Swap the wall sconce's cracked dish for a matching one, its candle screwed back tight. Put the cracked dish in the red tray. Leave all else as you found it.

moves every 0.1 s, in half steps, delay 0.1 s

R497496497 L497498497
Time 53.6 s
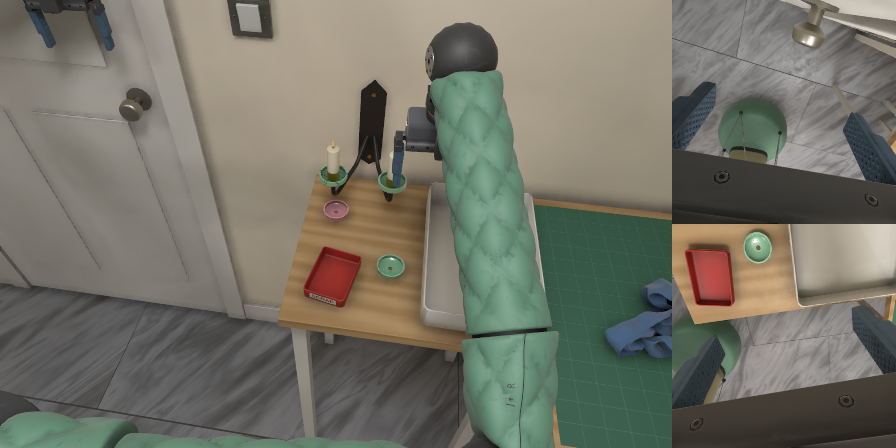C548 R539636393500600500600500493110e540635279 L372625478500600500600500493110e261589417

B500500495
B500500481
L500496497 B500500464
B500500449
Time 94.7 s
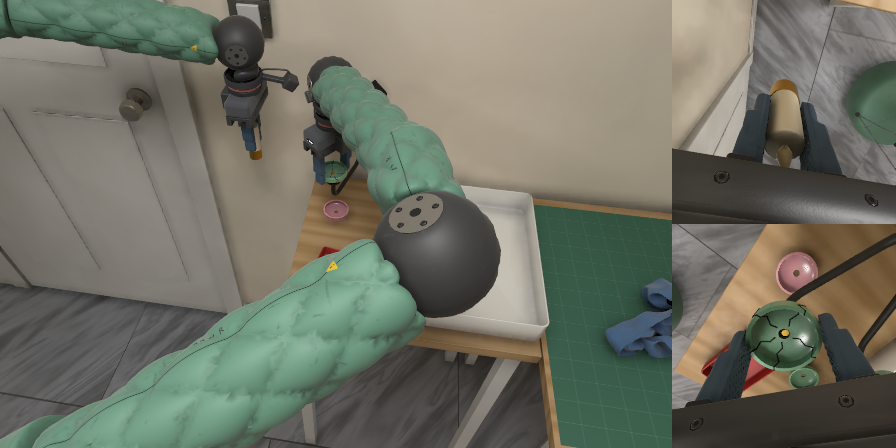C548 R498675441500600500573500568058e521587319 L457660447500600500481500402024e333581427

R497482471
R499508454
R500528437
R499542422e516500461
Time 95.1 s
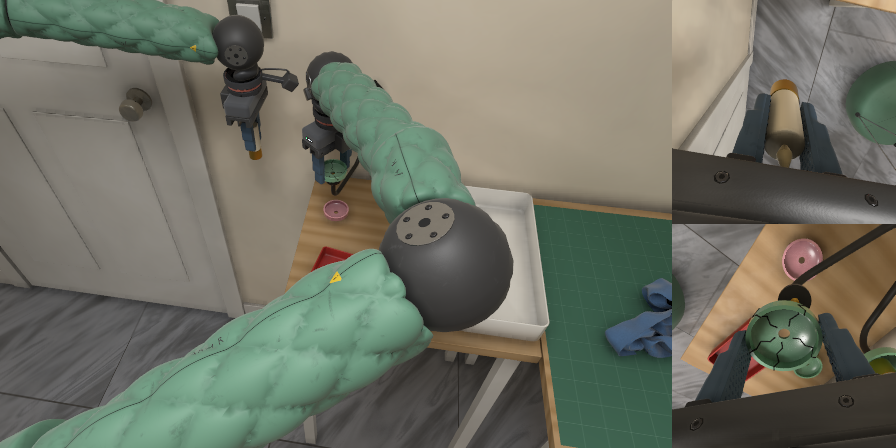C548 R498671435501600500573500568058e523586313 L457660447500600500481500402024e333581427

R498552409e518502451
R496554403e519506449
R497554408e514500456
R497554417e513504462
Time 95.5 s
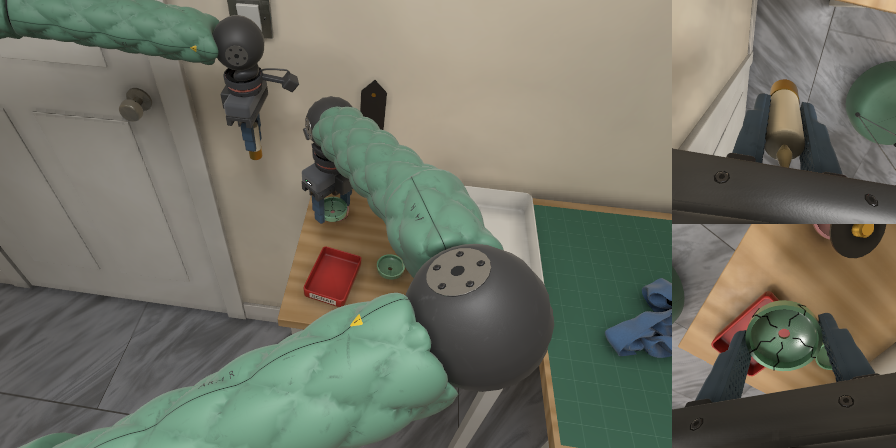C548 R498682417501600500573499568058e527586300 L457660447500600500481500402024e333582427

R499554428e517522470
R499550445e514528482
R499542465500500500500
R499530482
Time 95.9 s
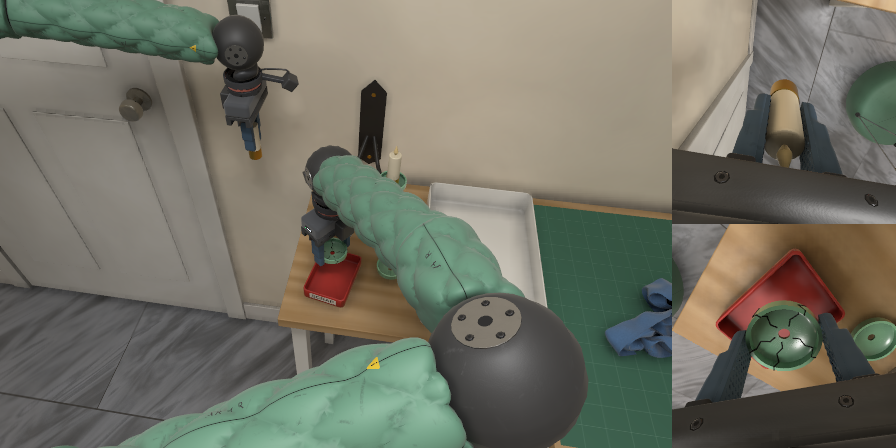C548 R498695402500600500573500568058e530587290 L457660447500600500481500402024e333582427

R497518492
hold
R496498498
hold
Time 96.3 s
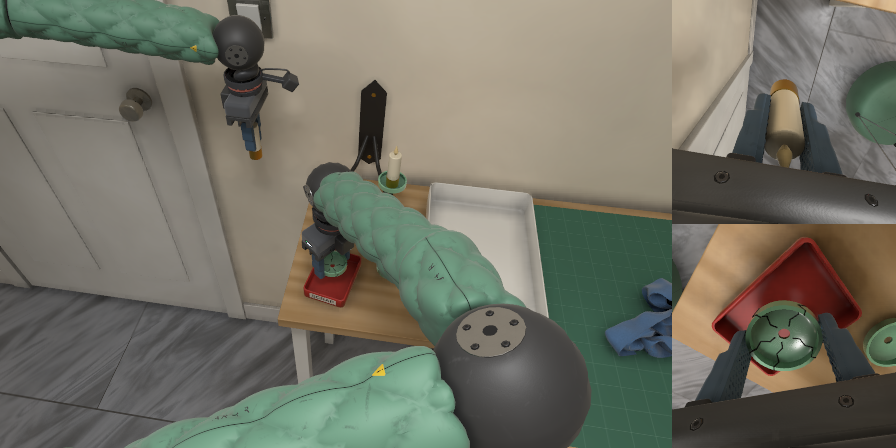C548 R498700399500600500573500568058e531589289 L457660447500600500481500402024e333582427

hold
R498506499
R498518499
R498532499e495502534
R500538500e487490542
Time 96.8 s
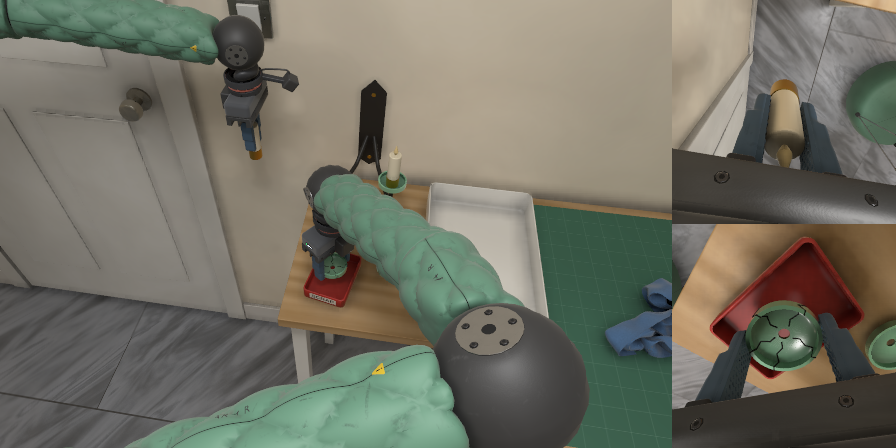C548 R498702399500600500573500568058e531590290 L457660447500600500481500402024e333582427

R501532498e489496539
R499522497e495508528
R499512497
R498506499
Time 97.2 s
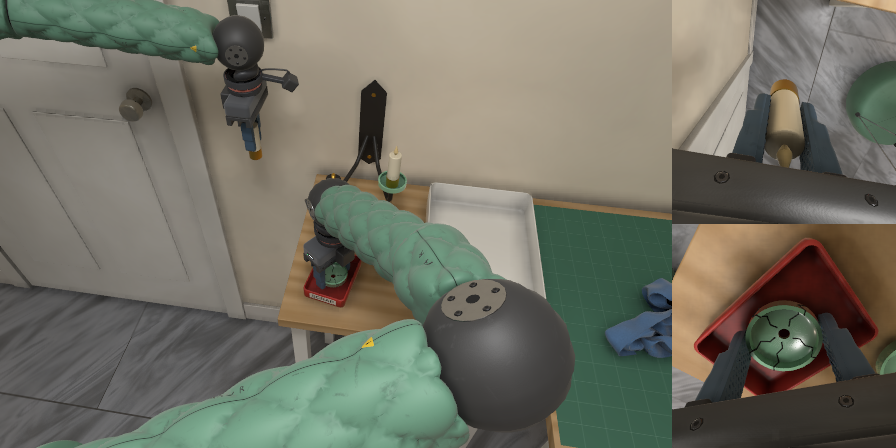C548 R498709399500600500573500568058e529588295 L457661447500600500481500402024e333582427

R496502498
R496498498500500500510
hold
hold
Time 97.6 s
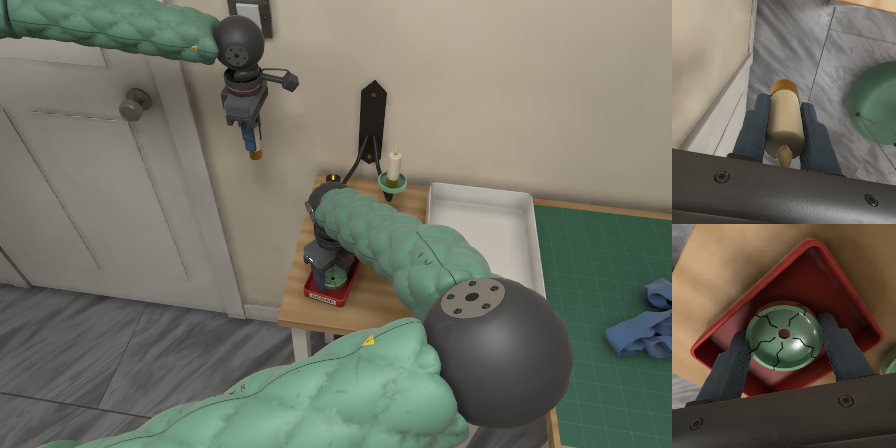C548 R498711399500600500573500568061e529589295 L457660447500600500481500402024e333582427

hold
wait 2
R498486499
R498474499
R500456500
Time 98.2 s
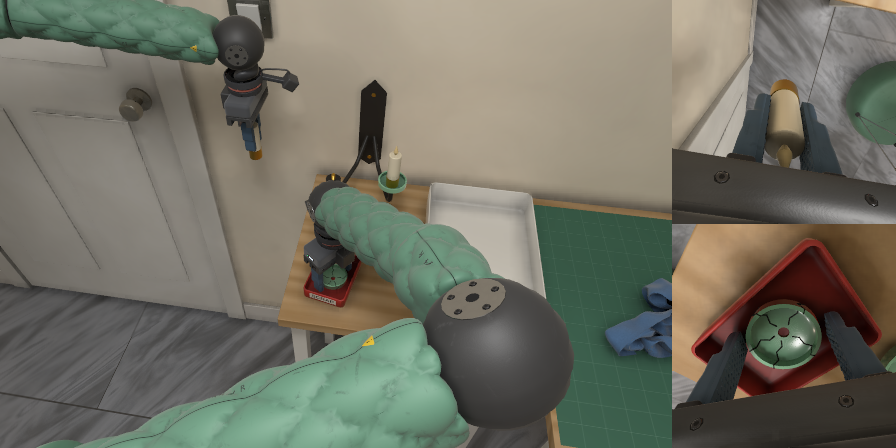C548 R498710399500600500573500568068e529588295 L457660447500600500481500402024e333582427

R504444500500502500516
R518448503500504500500
R534462507500506500500
R557476513500512500500
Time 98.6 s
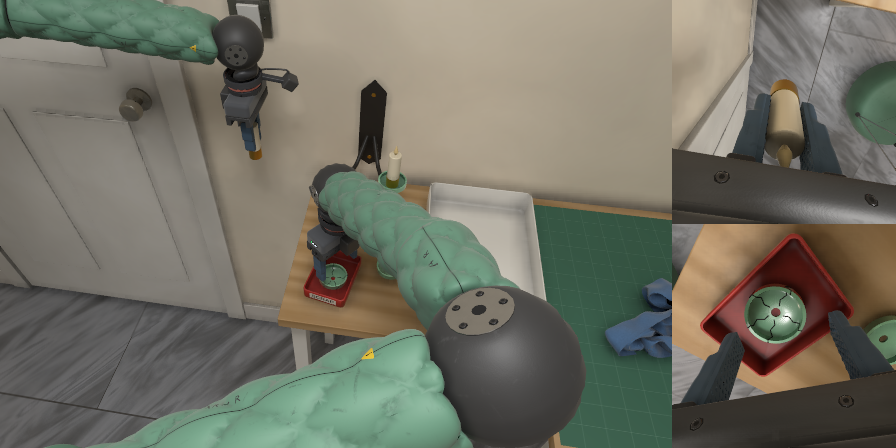C548 R501700400500600500574500567083e529585291 L457660447500600500481500402024e333582427

R579486519500516500500
R586490522500516500500
R582490521501514498500
R569490517501514498500
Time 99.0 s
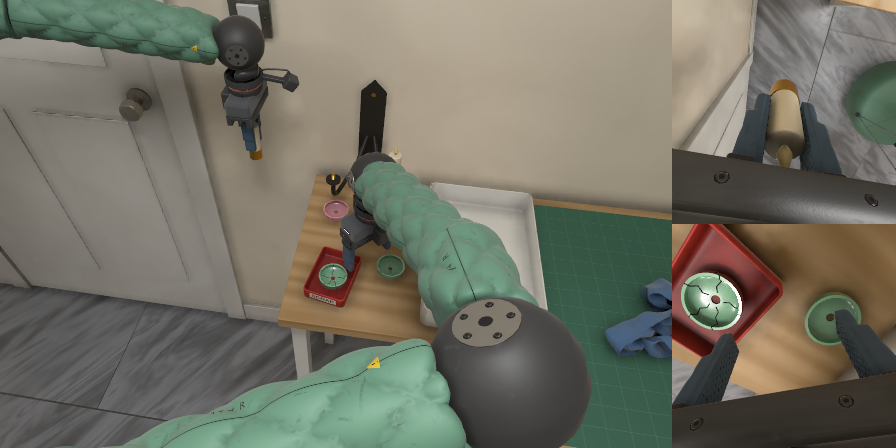C548 R518697404499600500581500559084e530587290 L458661447500600500481500402024e333582427

R556490512501512498500
R536492508
R520494504500504500500
R508496501
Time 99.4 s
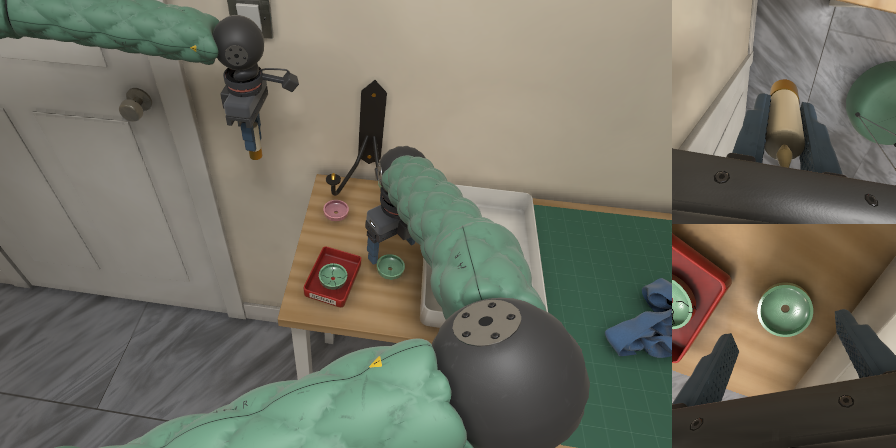C548 R529697407500600500585500553084e530588290 L457660447500600500481500402024e333582427

hold
hold
hold
R496502498
R495512496
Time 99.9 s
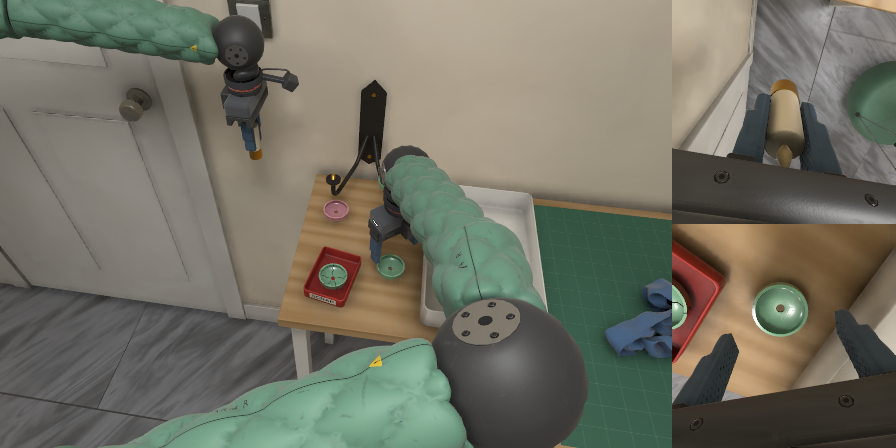C548 R530697407500600500585500552084e530588290 L457660447500600500481500402024e333582427

R493528495
R493542495
R495544496
R497538497
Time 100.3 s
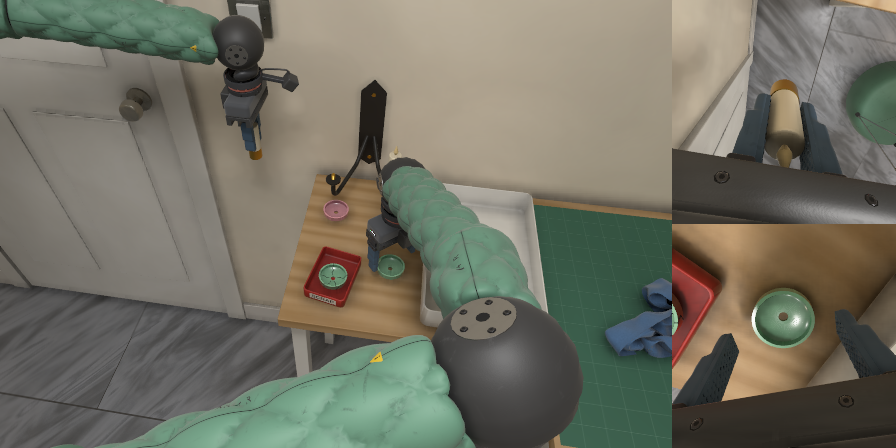C548 R529704407500600500585500552084e531590292 L457660447500600500481500402024e333582427

R499528497
R499520497
R498510499501498498500
R496508498
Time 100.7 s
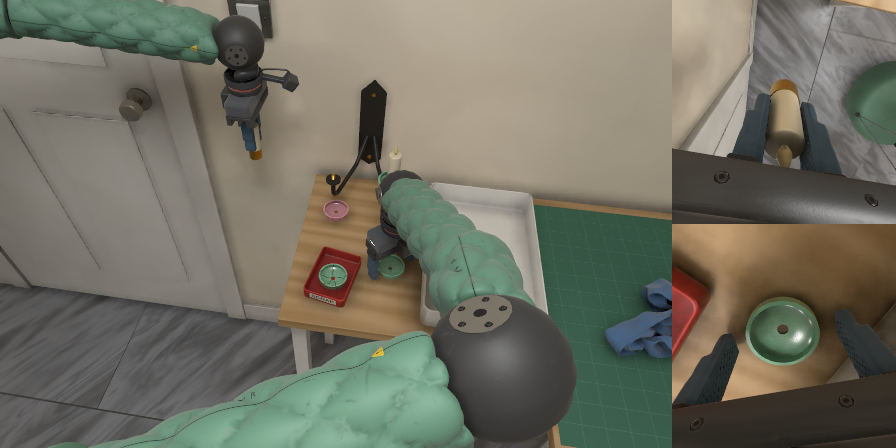C548 R529710407500600500585500552084e531593294 L457660447500600500481500402024e333582427

hold
hold
hold
R498496499500502500471
hold
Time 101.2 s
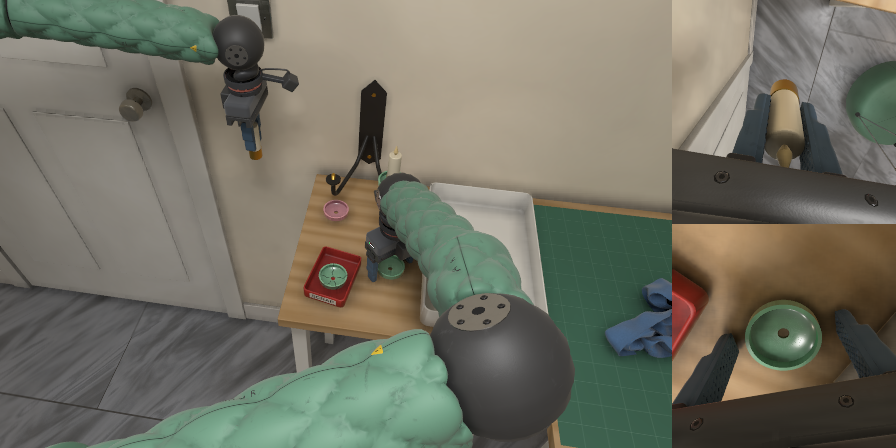C548 R529712407500600500585499553084e531593295 L457660447500600500481500402024e333582427

hold
hold
R497494497
R497484497
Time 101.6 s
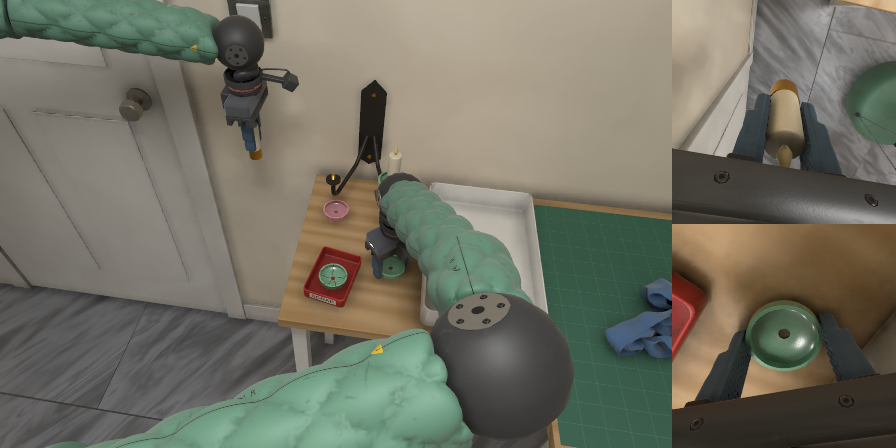C548 R529712407500600500585500552058e531593295 L457660447500600500481500402024e333582427

R495470496500500500495
R487450495
R476432490
R459418494
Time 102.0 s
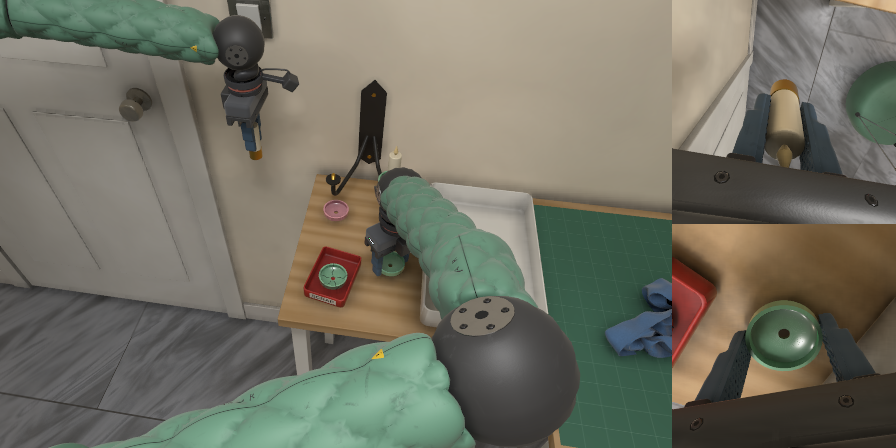C548 R528706406500600500585500552058e531591292 L457660447500600500481500402024e333582427

R445412503
R440416525498500499500
R442424547
R446436569
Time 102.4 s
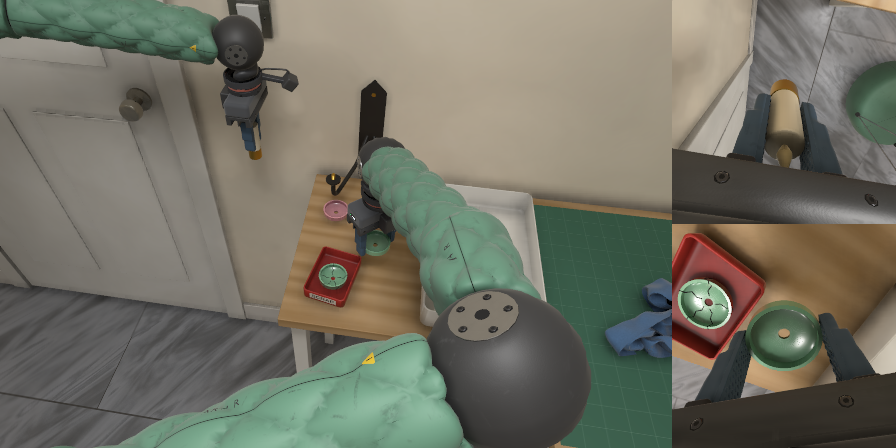C548 R519691406500600501585499552058e528583291 L457660447500600500481500402024e333582427

R448444580
R450446585
R454448581
R455452572
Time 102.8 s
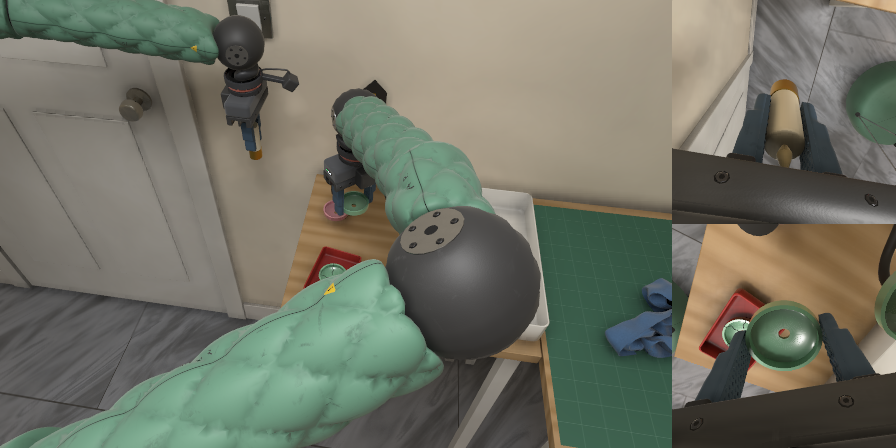C548 R507678424500600499585500552058e521576305 L457661447500600500481500402024e333582427

R462460562
R472472547
R479484535
R487500521
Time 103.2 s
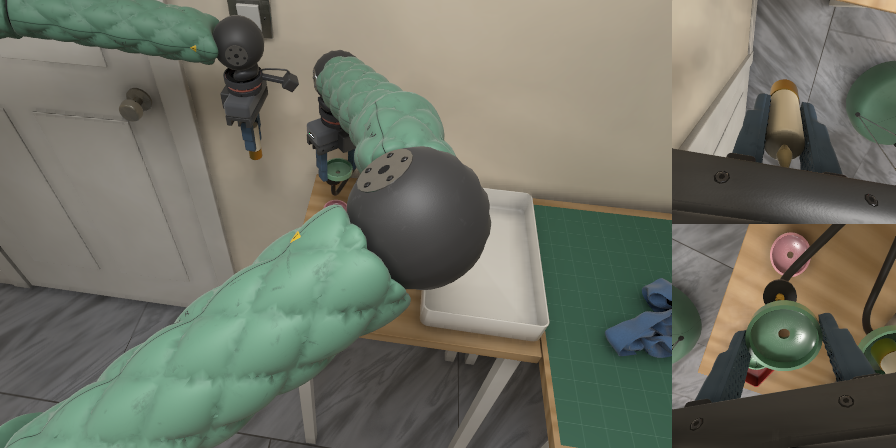C548 R500670437500600500585500552058e514573317 L457660447500600500481500402024e333582427

R492512510
R495516502
R496512498
hold
